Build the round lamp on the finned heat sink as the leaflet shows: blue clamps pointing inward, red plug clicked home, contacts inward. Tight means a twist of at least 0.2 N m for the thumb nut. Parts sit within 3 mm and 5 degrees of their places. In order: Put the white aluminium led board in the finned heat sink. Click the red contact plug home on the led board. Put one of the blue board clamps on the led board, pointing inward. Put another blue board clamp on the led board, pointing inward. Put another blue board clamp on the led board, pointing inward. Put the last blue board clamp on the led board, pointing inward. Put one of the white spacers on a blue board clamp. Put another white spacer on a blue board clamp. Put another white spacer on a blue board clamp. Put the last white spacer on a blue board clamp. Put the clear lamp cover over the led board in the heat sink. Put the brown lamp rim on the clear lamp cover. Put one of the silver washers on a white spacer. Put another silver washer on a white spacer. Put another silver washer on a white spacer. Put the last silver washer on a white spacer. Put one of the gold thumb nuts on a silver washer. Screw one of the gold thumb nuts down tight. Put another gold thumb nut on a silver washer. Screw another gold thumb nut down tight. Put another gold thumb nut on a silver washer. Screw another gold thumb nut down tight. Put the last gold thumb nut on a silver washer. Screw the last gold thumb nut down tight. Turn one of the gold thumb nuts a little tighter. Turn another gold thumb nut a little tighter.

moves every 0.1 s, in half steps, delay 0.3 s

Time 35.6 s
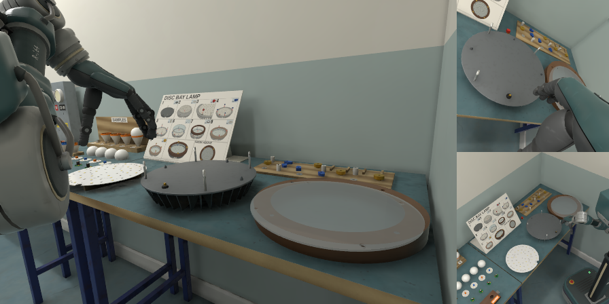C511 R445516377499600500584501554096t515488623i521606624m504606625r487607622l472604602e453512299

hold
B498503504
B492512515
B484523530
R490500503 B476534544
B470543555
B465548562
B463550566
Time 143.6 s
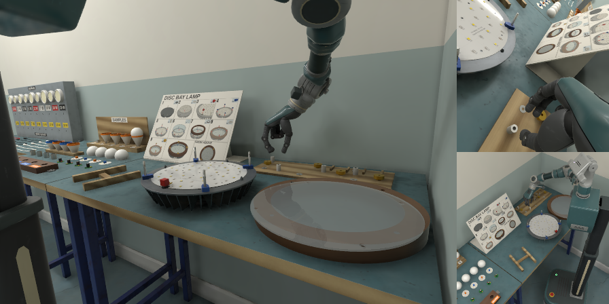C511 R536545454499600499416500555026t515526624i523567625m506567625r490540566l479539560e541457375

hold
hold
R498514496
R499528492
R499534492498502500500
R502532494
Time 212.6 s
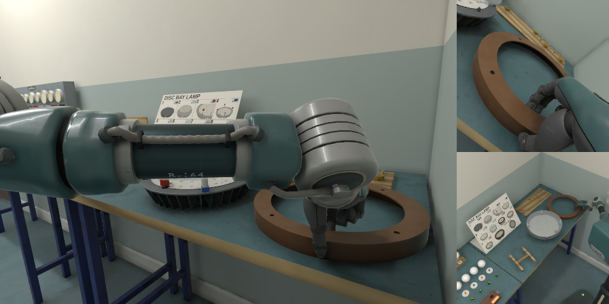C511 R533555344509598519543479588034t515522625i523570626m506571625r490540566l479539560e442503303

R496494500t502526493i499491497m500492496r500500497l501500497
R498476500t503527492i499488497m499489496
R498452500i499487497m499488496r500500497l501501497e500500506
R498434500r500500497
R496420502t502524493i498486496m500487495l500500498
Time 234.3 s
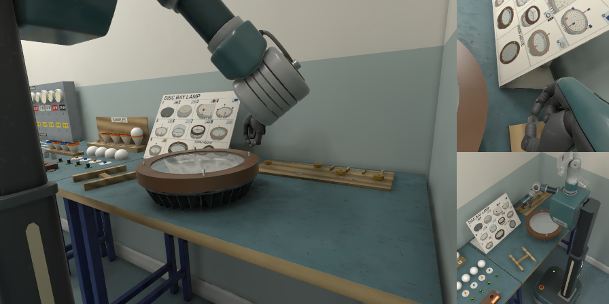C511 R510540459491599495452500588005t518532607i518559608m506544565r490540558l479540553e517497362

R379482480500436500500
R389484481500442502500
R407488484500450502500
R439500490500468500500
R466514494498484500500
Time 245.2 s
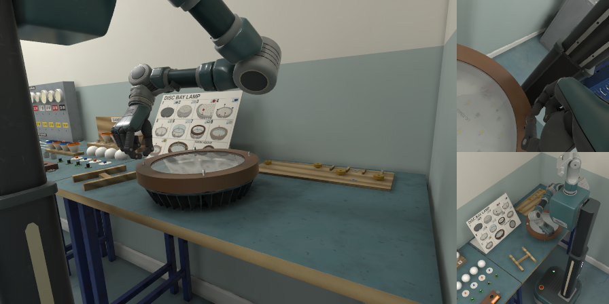C511 R444537412510599497467500405005t518532607i518559608m506545565r490542558l478541553e516485405

R498504500500500500500
R498500500
hold
hold
R498506500
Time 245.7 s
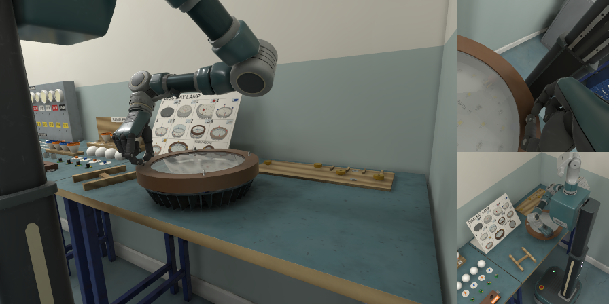C511 R444540413510599497468500405005t518532607i518559608m506545565r490542558l478541553e515485405

R498512500500500498500
R498510500
hold
hold
Rt500502499i500498499
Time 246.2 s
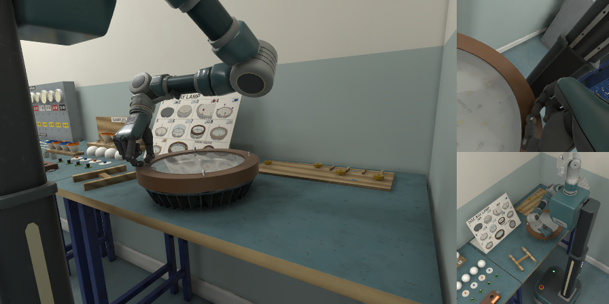C511 R444541413511599497468500405005t518532607i518559608m506545565r490542558l478541553e515486405

Rt501500500i500499500
Rt500499500i500501500
Rt500498500i500502500
Rt500497500i500503500
R498498498t500496500i500504500
R498484498t499493500i499510500m500499503r500500502l500499502
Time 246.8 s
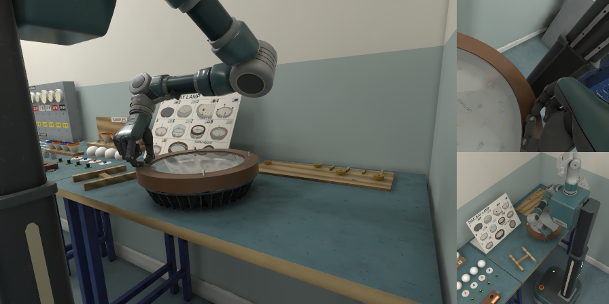C511 R444541413511599497468500405005t518532607i518559608m506545565r490542558l478541553e515486405

R500470500500502500500t499496500i499508500m500499505r500500504l500499504
R512466503500510500500i499504500m500499507r500499503
R532470504500522500500m500500506l500500503
R566484506500544500500r500500502
R598496508500564500500m500500502r500500502l500500502
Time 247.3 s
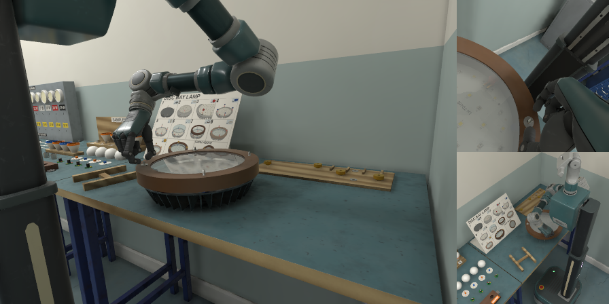C511 R445536413511599496465500406017t517525607i517569608m506544570r490541561l478540556e517484405

R618502509500576500500m500500501
R624502510500580500500r500500502l501500501
R624504512500582500500r500500502
R624504512502582500500r500500502l501499501
R626502510502580500500
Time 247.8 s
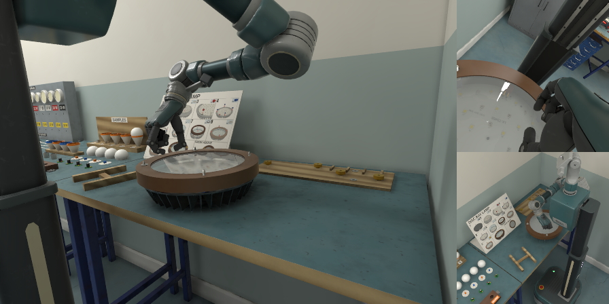C511 R468534415507599491424500435016t517525607i517568608m506544574r490541563l478540558e536473377

R626502510500580500500r500499501
R626502510500580500500
R626502510502580498500e502456436
R624502510502582498500e501458448
R624502508502582500500
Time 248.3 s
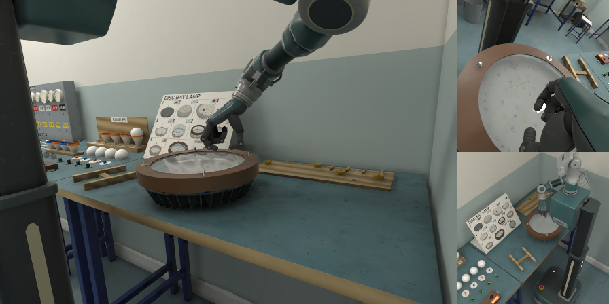C511 R502536418498599488400499506016t517525607i517568608m506544574r490540565l479539559e541460350

R624502508500580500500
R622502508500580498500
R622502510500580498500
R622502508502582498500
R620502508502582498500
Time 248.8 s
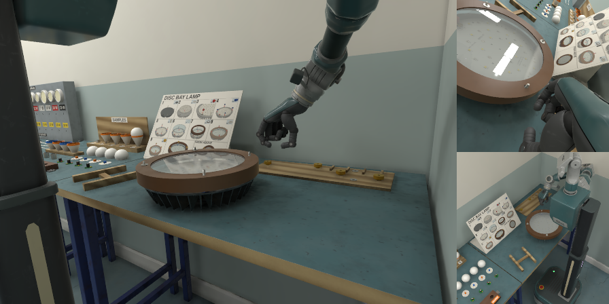C511 R536537421491599492432500573016t517525607i517568608m506544574r490540566l479539559e540452339

R618504507500580498500
R608514509500572500500
R592526510500564500500e506514528
R562546508500546498500
R536558506500528498500
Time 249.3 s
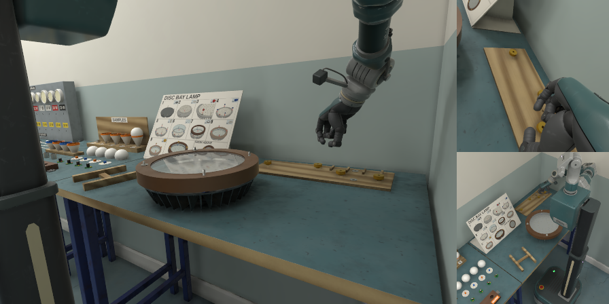C511 R570538424489599500501500600016t517525607i517568608m506544574r490540566l479539559e540452339

R510560503500512498500
R500546502500504498500
R494526502
R494508502
hold
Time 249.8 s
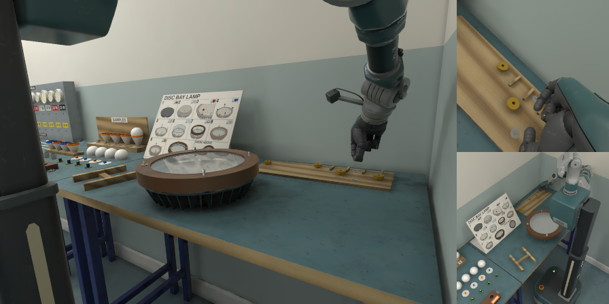C511 R583551425489599503531500595016t517525607i517568608m506544574r490540566l479539559e540459346

hold
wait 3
R496496502
hold
hold
hold
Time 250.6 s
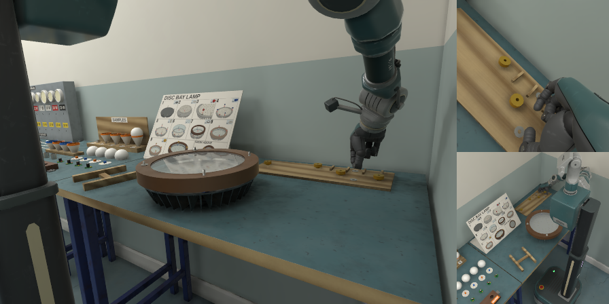C511 R583553425490599503531500595016t517525607i517568608m506544574r490540566l479539559e540460346

R491518491498500500500
R485538483496500500500
R487544485
R493536492498502500500
R494520496
R496506498
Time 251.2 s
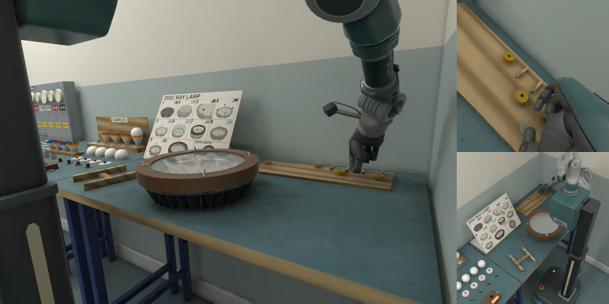C511 R581558423489599501531502595016t517525607i517568608m506544574r490540566l479539559e539463347

hold
hold
Rt500505500i500495500
hold
hold
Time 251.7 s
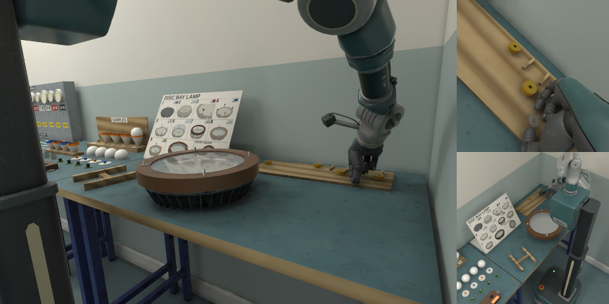C511 R581562423489599501532502595016t517525607i517568607m506544574r490540566l479539559e538465348

Ri501496501
Ri500496501
Rt500502500i500495500
Rt500503500i500495500
Rt501504500i501495500
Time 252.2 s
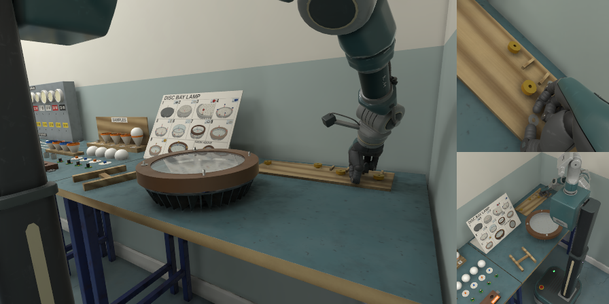C511 R581562423489599501532502595008t517530607i518562608m506544574r490540566l479539559e538465348

Rt501499500i500499500
R496498500t501502498i501498498m500500499r500500499l500500499
R494490500t500503498i500497498m500500497r500500497l501500497
R494478498500498500500t500504498i500496498
R490472495500496500500m500500497r500500497
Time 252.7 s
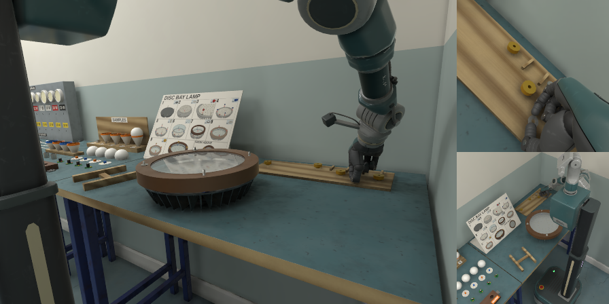C511 R581562423489599501532502595005t518531607i518559608m506544574r490540565l479539559e538465348

R478474495500490500500i501495498m500500497r500500497l500500497
R457476485500476500500m500500497
R435474476500460500500m500500497r500500497
R412470466500446500500m500500497r500501498l500501498e497468460
R396466461500438500500
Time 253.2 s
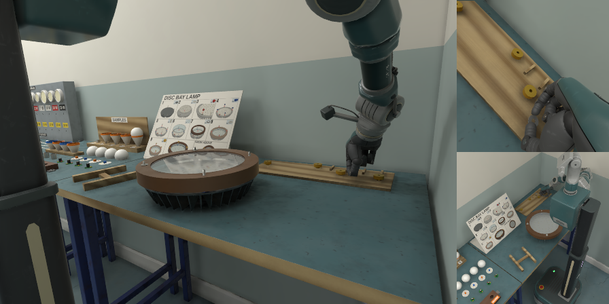C511 R576556421489599500523503597005t518532607i518560608m507544569r490540561l479539555e539460343

R388464459500434502500m500501498r500501499
R386464459500430504500
R386464459500430502500r499501499l500501499
R386464457500430502500
R385464457500430502500
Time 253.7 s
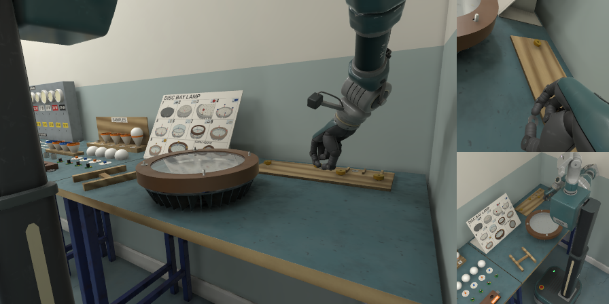C511 R550548410490599495467502594005t518532607i518560608m507545565r490541559l479540553e538450332

R385466457500430504500
R385466457498432504500
R385466455498432502500
R385464455500430502500
R385464455500430502500
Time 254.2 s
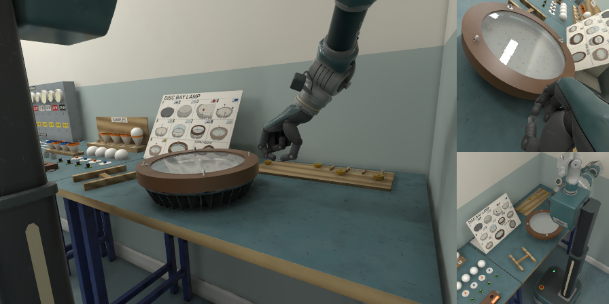C511 R520538398494599490417500556005t518532607i518560608m507545565r490541558l478541552e537443327

R386468457498432502500
R392474459498436502500
R416496469500450502500
R441522478500466500500e505534522
R469536488498482500500e503532520
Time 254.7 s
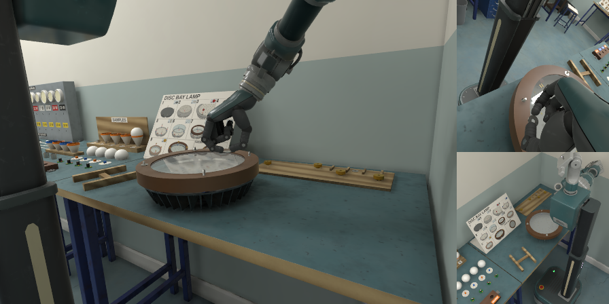C511 R491529386500599488400499497005t518532607i518560608m507545565r490541558l478541552e537445328

R488536497
R494524500
R496508500500500500500
hold
hold
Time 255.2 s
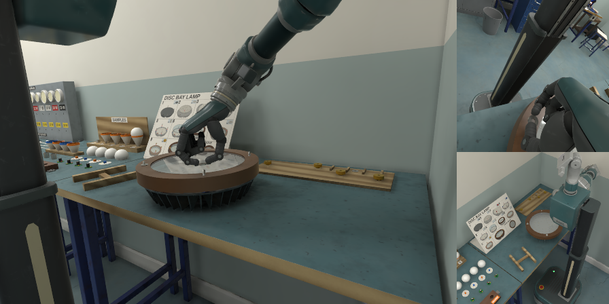C511 R484536383501599488402499480005t518532607i518560608m507545565r490541558l478541552e537453333

hold
hold
R500500500
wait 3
R498506508502500500500
R497512516
R497516512502500500500
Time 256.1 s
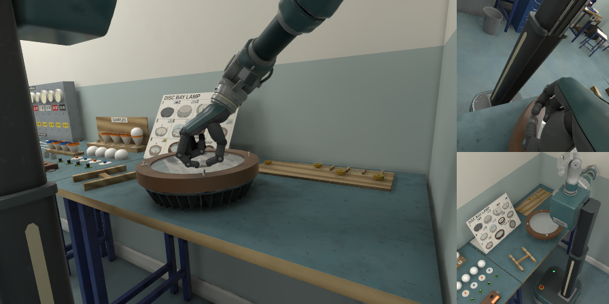C511 R484536383501599488402499480005t518532607i518560608m507545565r490541558l478541552e537453333

R498514504
R496510500t499503498i501495497m500500499r500501499
hold
hold
hold
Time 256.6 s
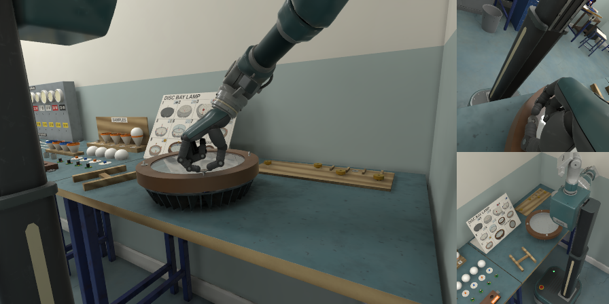C511 R484540385501599489402499480005t518532607i518559608m507545565r490542558l478541552e537456334

R498506500
R498512500500500498500
hold
hold
hold
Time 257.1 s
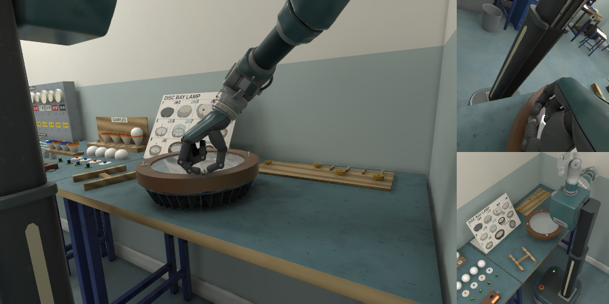C511 R484541385501599489402499480005t517532607i518559608m507545564r490542557l478541552e537457335

Rt499501499i500497499
Rt501500500i500499500
Rt500499500i500501500
Rt500498500i500502500
Rt500497501i500503500
R498498500t500496500i500504500
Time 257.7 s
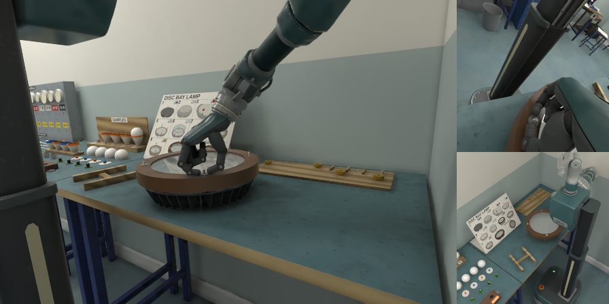C511 R484541385502599489402500480005t518532607i518560608m507545564r490542557l478541552e537457335

R498484500t499493500i499507500m500499504r500498502l500499502
R498466500m500499507r500499504l500499504
R502452502500504500500t500498500i499504500m500499507l500499503
R515452509500512500500m500500506r500500502
R553474525500534500500r500500502l501500502
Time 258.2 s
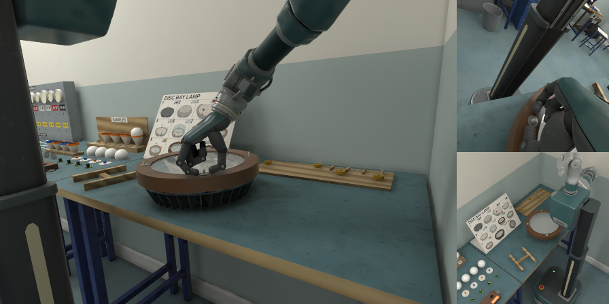C511 R484539385502599489402500480014t517526607i518566608m507544566r490541558l478540553e537455334

R588500542500558500500r500500502
R611514549500572500500r500500502
R617516551500576500500m500500501r500500502l500500502
R617516553500576498500r500500502
R615516553502576498500r500500502
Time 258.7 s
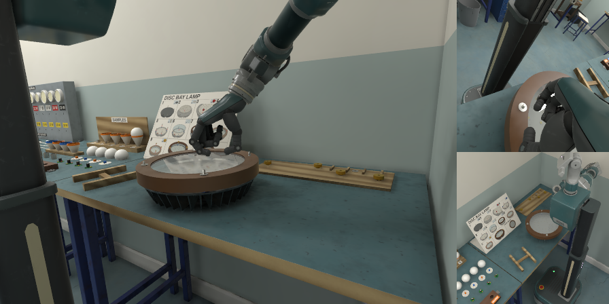C511 R498533392498599489401500511016t517525607i517568608m507544574r490541563l478540557e537445329

R613516553502576498500l501500501
R613518553500576498500r500499501
R615516553500576498500r500499501l501499501
R615516553500576498500
R613516553500576498500e506524526
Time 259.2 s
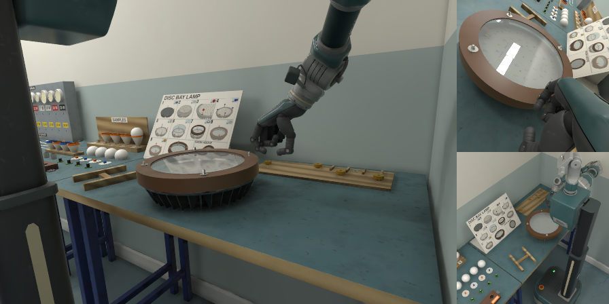C511 R529538407492599492432500574016t517525607i517568608m507544574r490541565l479540559e538446329

R611518553500574498500e506526530
R613516553502576498500e509530541
R611518553500576498500e509530547
R607518555500572498500e510530559
R599520558500566498500e511532573
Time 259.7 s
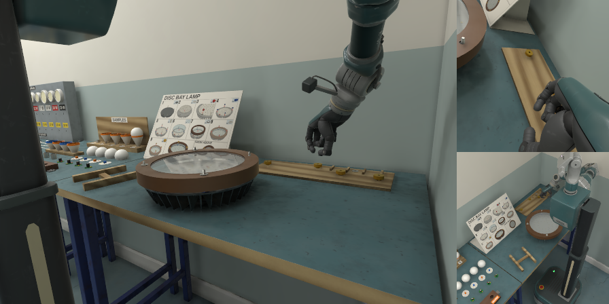C511 R561543421488599498496502600016t517525607i517568608m507544574r490540566l479539560e539453337

R580526563500550498500
R556530568500534498500
R530530558498518498500
R513524545
R500512524
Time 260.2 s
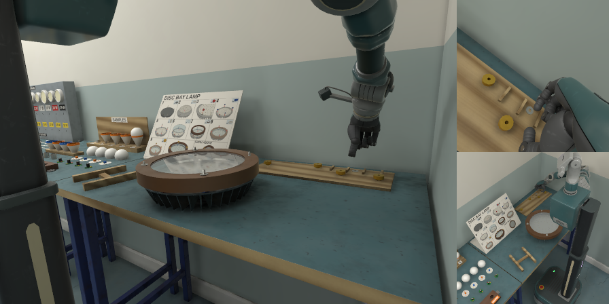C511 R588549437489599504551502586016t517525607i517568608m507544574r490540566l479539560e541462356

R496502508
R496498500500500498500
hold
R494502500
R494520494500500498500
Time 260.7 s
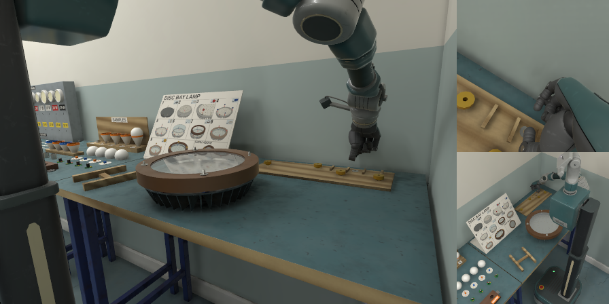C511 R592553445490599504555502583016t517525607i517568608m507544574r490540566l479539560e540465364

R495536488
R495542488
R495536492
R494520496
hold
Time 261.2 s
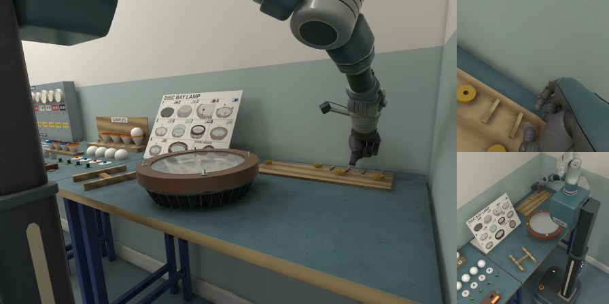C511 R592559443491599504555501583016t517525607i517568608m507544574r490540566l479539560e538470365

hold
Rt500503500i500497500
Rt500505500i500495500
hold
Ri500495500
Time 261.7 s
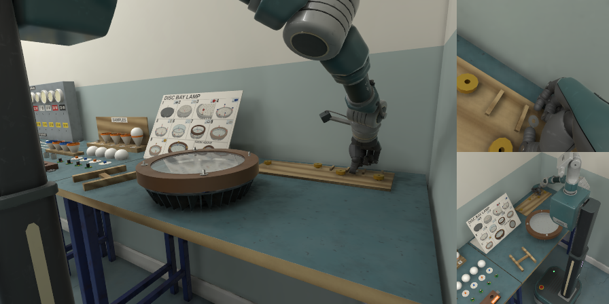C511 R592562443491599505555501583015t517525606i517568607m507544574r490540566l479539560e537471366

Ri500496500
Rt500502500i500496500
Rt500503500i500496500
Rt500503501i500496501
Rt500500501i500500501
